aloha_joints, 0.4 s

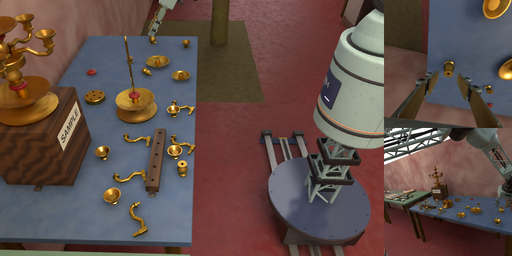R joints 46 72 65 46 33 -90, 883 -690 82, 49 6 -87, -11 99 0, 65. Torso joints 217. Base. Camera 595 912 784, 3 -74 -67, -100 -4 0
[0.803, 1.254, 1.127, 0.805, 0.583, -1.562, 0.37, 0.217, 0.000, 0.000, 0.000]

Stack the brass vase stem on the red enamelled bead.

[0.802, 1.305, 1.106, 0.846, 0.558, -1.610, 0.37, 0.217, 0.000, 0.000, 0.000]
